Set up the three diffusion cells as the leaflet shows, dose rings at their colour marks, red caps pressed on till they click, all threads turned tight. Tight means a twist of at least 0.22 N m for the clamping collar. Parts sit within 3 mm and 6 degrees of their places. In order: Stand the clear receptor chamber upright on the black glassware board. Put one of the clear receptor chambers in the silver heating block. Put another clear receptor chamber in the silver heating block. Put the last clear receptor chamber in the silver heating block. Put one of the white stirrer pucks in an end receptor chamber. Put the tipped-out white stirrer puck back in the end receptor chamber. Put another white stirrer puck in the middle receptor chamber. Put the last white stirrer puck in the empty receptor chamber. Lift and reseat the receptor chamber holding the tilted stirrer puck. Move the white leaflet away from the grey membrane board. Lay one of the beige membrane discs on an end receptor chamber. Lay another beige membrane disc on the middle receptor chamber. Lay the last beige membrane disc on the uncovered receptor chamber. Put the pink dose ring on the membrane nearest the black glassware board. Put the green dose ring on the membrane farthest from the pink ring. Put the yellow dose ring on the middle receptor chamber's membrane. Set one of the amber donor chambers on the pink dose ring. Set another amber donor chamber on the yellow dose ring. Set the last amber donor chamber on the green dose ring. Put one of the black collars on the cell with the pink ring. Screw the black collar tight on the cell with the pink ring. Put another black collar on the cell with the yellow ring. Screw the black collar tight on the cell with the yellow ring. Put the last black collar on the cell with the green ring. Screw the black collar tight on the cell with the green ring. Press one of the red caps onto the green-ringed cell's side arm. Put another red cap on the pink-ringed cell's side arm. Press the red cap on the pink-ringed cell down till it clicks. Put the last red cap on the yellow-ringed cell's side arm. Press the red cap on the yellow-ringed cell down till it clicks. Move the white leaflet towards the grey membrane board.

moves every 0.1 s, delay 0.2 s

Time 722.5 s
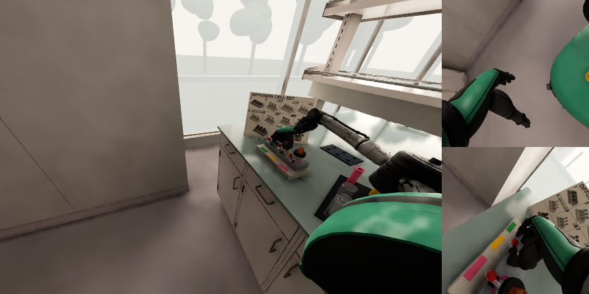C533 R584594405500600500442500581012t517528606i518565608m507544574r490540566l478539560e604547304 L424727204493598481546486412096t515512623i521394624m504394625r487393622l472396602e462601164 E468528

Ri500495500
Rt500502500i500495500
Rt500503500i501495500
Rt500500499i500499499
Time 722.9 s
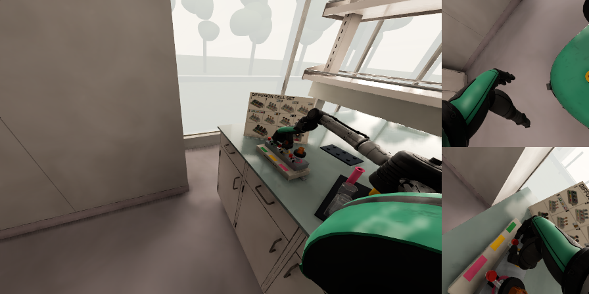C533 R584594405500600500442500581007t517530606i518560608m507544574r490540566l478539560e604547304 L424727204493598481546486412096t515512623i521394624m504394625r487393622l472396602e462601164 E468528

Rt500502499i500497498m500500498r500500499l501500498
Ri501497497m500500497r500500497
Rt501504499i501496498m500500497l501500497
R499499501i501495498m500500497r500500497
